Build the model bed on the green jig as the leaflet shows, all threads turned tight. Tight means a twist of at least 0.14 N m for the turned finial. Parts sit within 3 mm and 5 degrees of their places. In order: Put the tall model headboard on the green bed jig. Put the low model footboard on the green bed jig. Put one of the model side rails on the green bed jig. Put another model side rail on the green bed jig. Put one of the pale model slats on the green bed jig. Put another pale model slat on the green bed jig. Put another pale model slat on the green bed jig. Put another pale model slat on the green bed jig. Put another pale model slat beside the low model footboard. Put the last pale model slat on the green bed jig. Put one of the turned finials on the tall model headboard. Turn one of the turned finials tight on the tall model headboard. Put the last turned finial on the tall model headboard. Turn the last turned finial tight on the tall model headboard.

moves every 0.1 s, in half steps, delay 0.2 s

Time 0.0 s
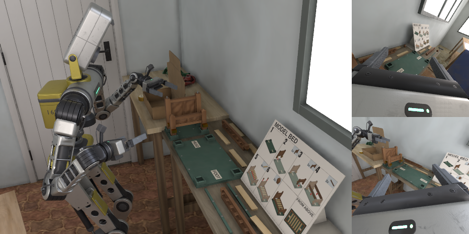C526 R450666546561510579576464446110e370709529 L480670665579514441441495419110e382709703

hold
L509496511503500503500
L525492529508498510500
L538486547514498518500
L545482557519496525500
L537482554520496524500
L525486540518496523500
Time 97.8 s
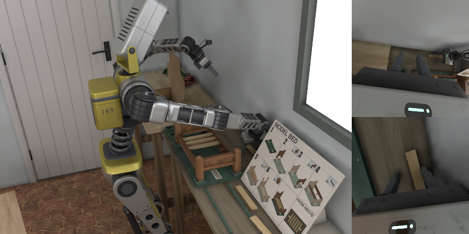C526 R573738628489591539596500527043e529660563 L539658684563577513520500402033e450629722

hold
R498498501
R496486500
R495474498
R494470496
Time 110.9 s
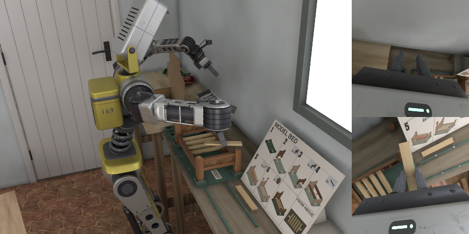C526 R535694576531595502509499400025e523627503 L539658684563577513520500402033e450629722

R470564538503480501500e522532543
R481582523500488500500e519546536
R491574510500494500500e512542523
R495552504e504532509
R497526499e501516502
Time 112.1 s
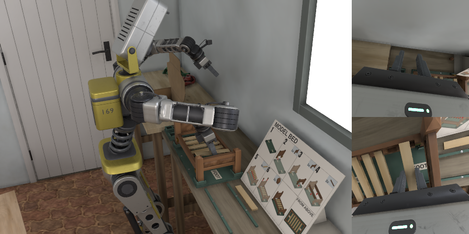C526 R527713587530595508528500404025e531636518 L539658684563577513520500402033e450630722

R500526500
R505516502
R508506503
R505506502502500495500
R502512499504500488500
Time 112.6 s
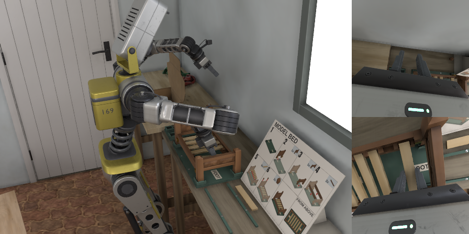C526 R528719587530595508528500404025e531640519 L539657684563577513520500402033e450630722

R499516498503500486500
R498514501504500488500
Re500506506
hold
hold
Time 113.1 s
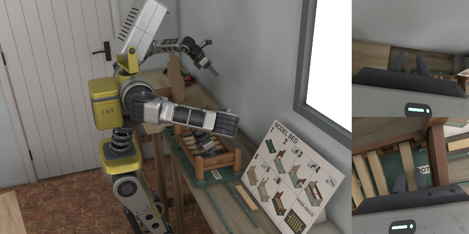C526 R528722587539592511528499404025e531644519 L539658684563577513520500402033e450630722

hold
R500502500500500500511
hold
hold
hold
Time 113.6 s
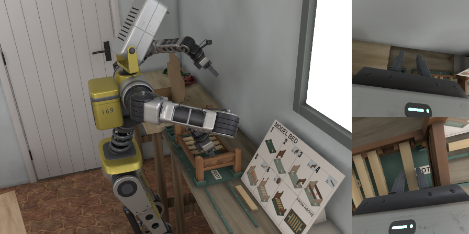C526 R528722587539591511528500404036e531644520 L539658684563577513520500402033e450629722

R500486500
R500464500
R501444497500512500500
R502436495501532497500e505472513
R504430494500548496500e510470526
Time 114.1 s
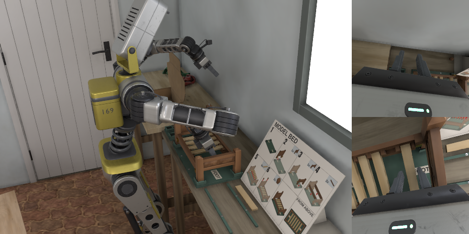C526 R528717587539591511527500404036e531642519 L539657684563577513520500402033e450629722

R508430493500552496500e509470529
R513438488499548496500
R521454483499540496500
R530476468499536496500
R542494444499540496500
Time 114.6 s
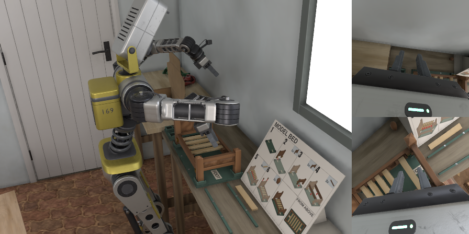C526 R529701585543590495489500401036e533634523 L539657684563577513520500402033e450629722

R548508427499546496495
R546520417499552496500
R545528415498554494500e479512454
R544534416496554495500e481510458
R542542416496552495500e481516464
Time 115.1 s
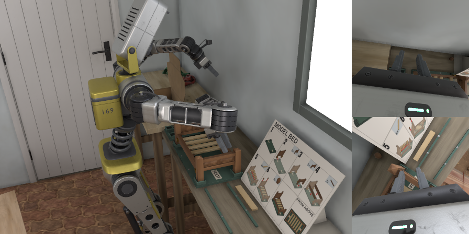C526 R541700568539588474446500416031e529634513 L539658684563577513520500402033e450629722

R540550417497552497500e483518468
R540554422497552497500
R536558429495552498500
R529554443495544498500
R517544463497532499500
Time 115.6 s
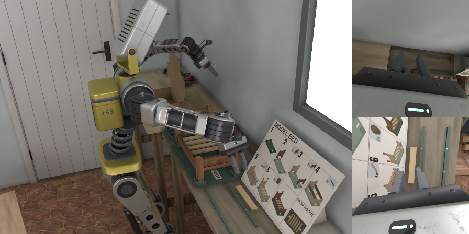C526 R552713545524586455412500452031e525639505 L539658684563577513520500402033e450630722

R508526482499520498500
R502510495
R500502500
hold
hold
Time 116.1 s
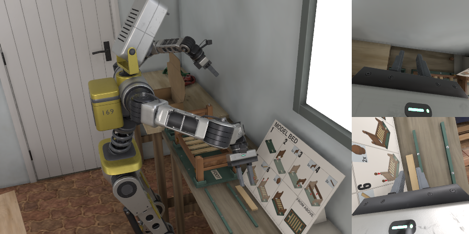C526 R555721538515585449404500472031e525644505 L539657684563577513520500402033e450630722

R503518490
R504538479
R506556476
R506562483
R503554492500500500500
R499540498
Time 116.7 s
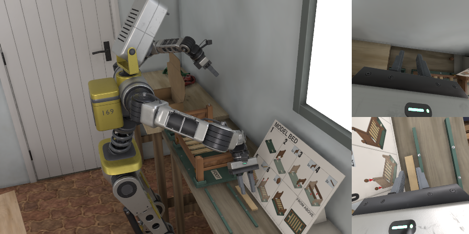C526 R556728535515585449404500472031e524647505 L539657684563577513520500402033e450630722

R500522500
R500508500
hold
R500500500500500500469
hold
hold
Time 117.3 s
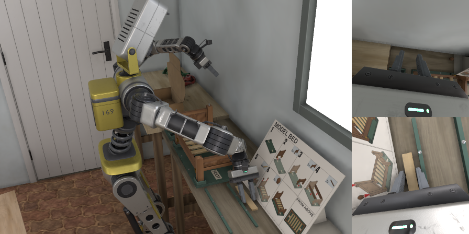C526 R557738534515585449404500472031e524651507 L539657684563577513520500402033e450630722

hold
R500498500
R500486500e502484499
R500474500e500480494
R500472500
R500478500
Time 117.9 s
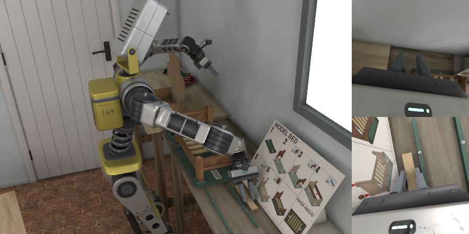C526 R557737534515585449404500472024e524650507 L539657684563577513520500402033e450630722

R500484500
R500494500
hold
hold
R499476503502488499500
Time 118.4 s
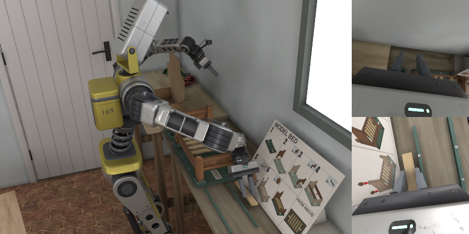C526 R557731534515585449404500472024e524647505 L539658684563577513520500402033e450630722

R496450506503474501500
R491426516503462501500
R487416531501454502500
R482412546501450502500
R479416556503452503500e496458489
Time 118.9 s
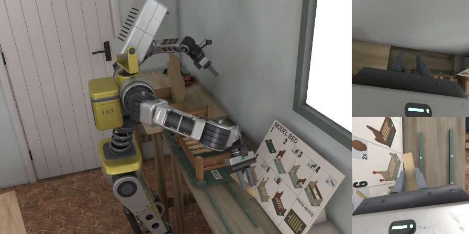C526 R555720536525586455412500452024e521643500 L539657684563577513520500402033e450630722

R476422564503452503500
R473428571501452504500
R469436579501454504500
R468446586501454502500
R466460591501454502500
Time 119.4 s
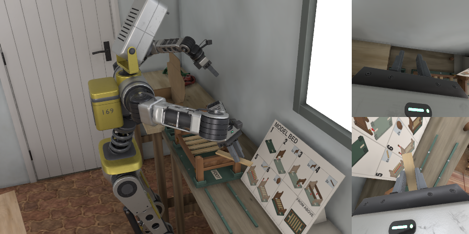C526 R549698553540587472443500418024e520633498 L539657684563577513520500402033e450630722

R463476595501454504500e532482558
R459498596501456504500e534490564
R459520596501456504500e534502573
R459540592501454504500
R462556582501454504500
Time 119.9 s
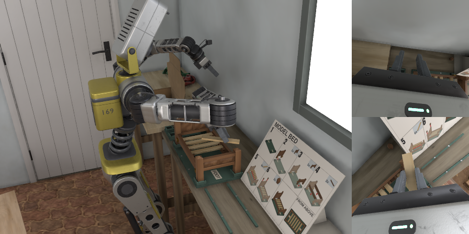C526 R539692578546588491482499402024e529628512 L539657684563577513520500402033e450630722

R466568570501456504500
R471572557501460502500
R482564535501470502500
R491548516501480502500e501518508
R498526505501490502500e500508500
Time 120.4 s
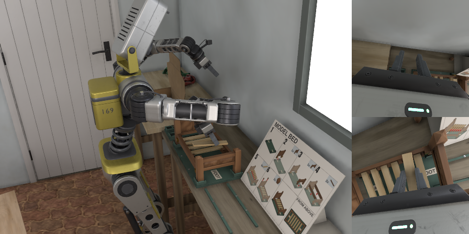C526 R530708598543590509522499402024e534637529 L539658684563577513520500402033e450629722

Re500500500
R500500500500500500500
hold
R499502498
R500510500
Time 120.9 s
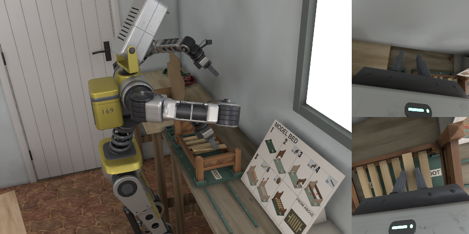C526 R530713599542590512528500404024e534639530 L539657684563577513520500402033e450629722

R500522500
R500528500
R500526500
R503516501
R507506501501500497500
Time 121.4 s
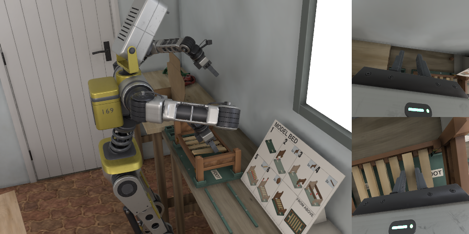C526 R530717599542590512528500404024e534642531 L539658684563577513520500402033e450629722

R507504501501500493500
R502510499503500490500
R497512499504500488500
R497512499504500488500
R498506501
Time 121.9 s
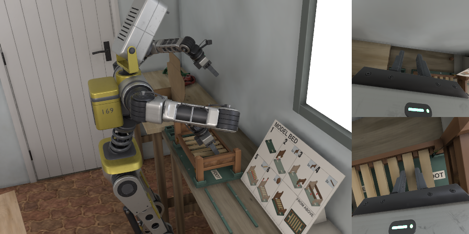C526 R530720599547587514528500404024e534645531 L539657684563577513520500402033e450629722

R498502501501500497500
hold
hold
R500500500500500500510
R500500500500500500508
hold
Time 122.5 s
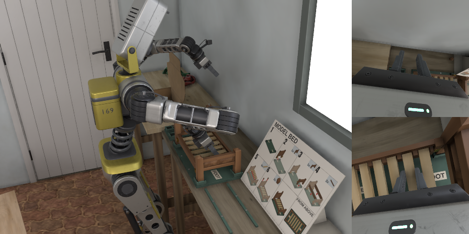C526 R530721599551585515528500404024e534647532 L539657684563577513520500402033e450629722

hold
R500498500 L499500503500502500500
R500480500 L496500512500510500500
R502460499500502500500e504472499 L494500524500518500500
R513456499499510498500 L490498539499528498500
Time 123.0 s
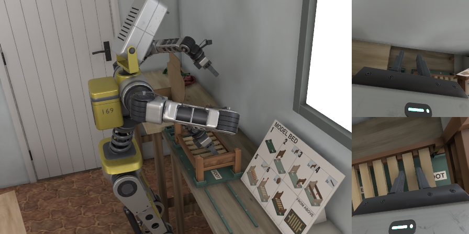C526 R530721599551585515528500404032e534647532 L539658684563577513520500402033e449629722

R530464499501522497504 L486498545499536498500
R556470499500536496500 L485500547500538500500
R578476496500546494506 L484500541500536500500
R588482495500550494500e503494523 L489500530500530500500
R590490494500552494500e503496529 L491500521500522500500
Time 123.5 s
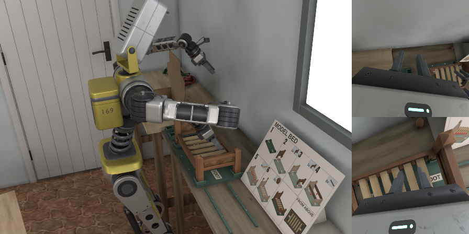C526 R537711599554584507513500401036e535642533 L536657694564577495493500400033e436632724

R588500495500554494500
R586510493500554494503
R585520492498552494500 L500502500
R584528490497552493500
R578534490497550493500
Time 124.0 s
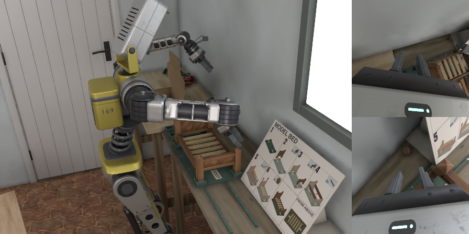C526 R560710597555581479464500407043e535643541 L534657699563576485477500403033e432632725

R570536491496546495500 L500500500
R549536493497536497500
R529530497499526496500
R513518499
R504506500499504498500
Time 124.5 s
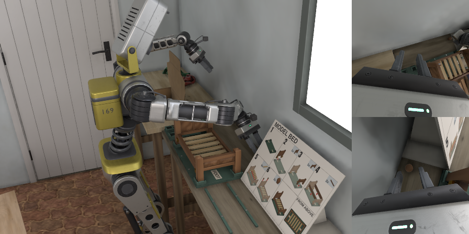C526 R579719595543577454428499431043e533651556 L534658699563576485477500403033e432632725

hold
hold
R516514487500498500500
R531532475
R529550475500498500500
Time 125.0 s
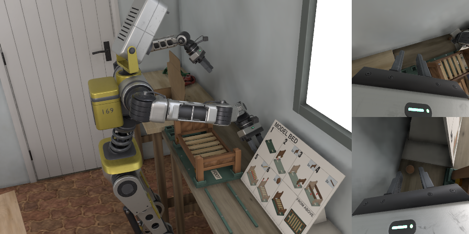C526 R581721594541576450423500436043e531653560 L534657699563576485477500403033e432632725

R518560486
R509556494
R502544499
R500524500502500499500
hold
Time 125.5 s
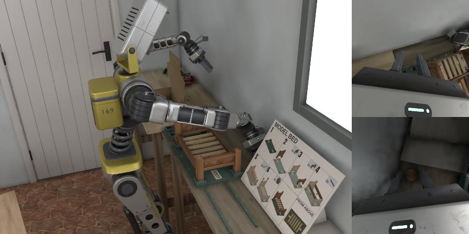C526 R587734590542576451424499435043e529660562 L534657699563576485477500403033e432632725

hold
R501498502500500500460
R500498500500500500460
R500500500500500500465
R500500500
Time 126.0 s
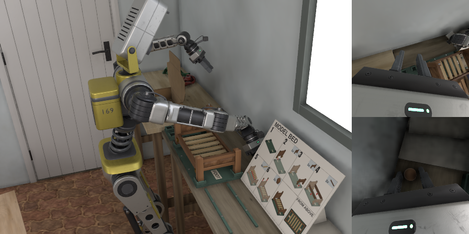C526 R587737590542577451424500435035e528662563 L534657699563576485477500403033e432632725

R497498503
R488486513
R476476527
R464478540
R456486550
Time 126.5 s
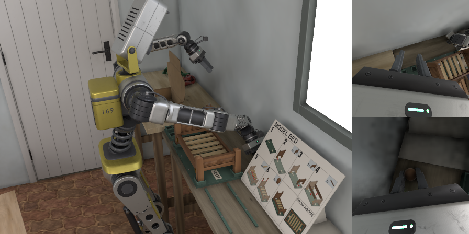C526 R586735591542577451424500435028e528661563 L534657699563576485477500403033e432632725

R451496556
R453504554
R461516544
R473520530
R486514514
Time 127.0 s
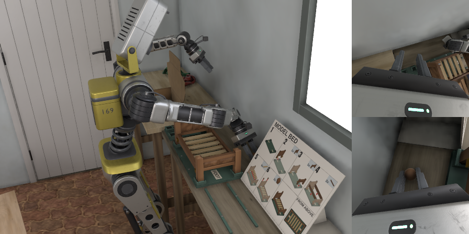C526 R574732604542577451424500435028e526661570 L534657699563576485477500403033e432632725

R495504504
hold
hold
R500504500
R500508500
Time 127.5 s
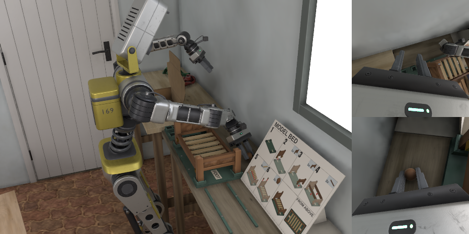C526 R571735608542577451424500435028e523663574 L534657699563576485477500403033e432632725

R500508500
R501504502500500500516
R502502499
hold
hold
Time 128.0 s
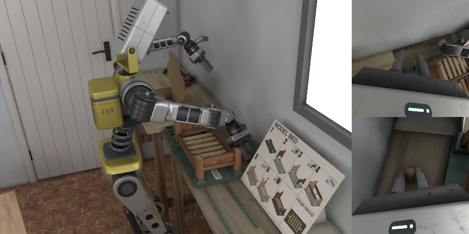C526 R571737608542577451424500435042e522663575 L534657699563576485477500403033e432632725

R500500500503500501500
R498502501510500509500
R499502503519500516500
R501500502526500522500
R499500503528500526500
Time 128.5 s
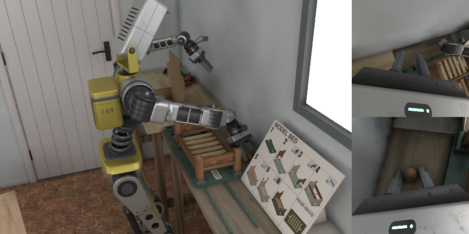C526 R571737608538581455424500435044e523663573 L534657699563576485477500403033e432632725

R499502503530500527500
R497504503529500525500
R496504501529500525500
R496502501528498526500
R499502503528498526500
